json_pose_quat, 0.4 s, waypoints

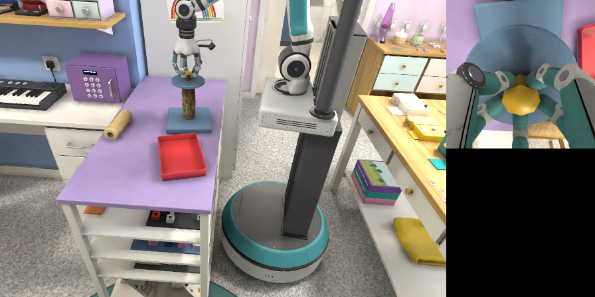R 482 51 1035, 0 0 -100, 67 74 0, 32, tips 0 -24 146, 23 -7 145, 15 20 146, -14 19 145, -23 -8 146. Base. Camera 132 1165 1505, 13 -80 -59, -98 -20 4
{"arm": {"position": [0.482, 0.051, 1.035], "rotation": [0.001, -0.358, -0.934, 0.002], "gripper": 0.032, "thumb": [0.000, -0.024, 0.146], "index": [0.023, -0.007, 0.145], "middle": [0.015, 0.020, 0.146], "ring": [-0.014, 0.019, 0.145], "little": [-0.023, -0.008, 0.146]}, "base": [0.000, 0.000, 0.000]}

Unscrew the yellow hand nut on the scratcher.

{"arm": {"position": [0.482, 0.052, 1.036], "rotation": [0.004, 0.056, -0.998, 0.001], "gripper": 0.018, "thumb": [0.000, -0.007, 0.137], "index": [-0.001, -0.001, 0.132], "middle": [0.000, -0.001, 0.131], "ring": [0.000, 0.001, 0.132], "little": [-0.001, 0.003, 0.132]}}
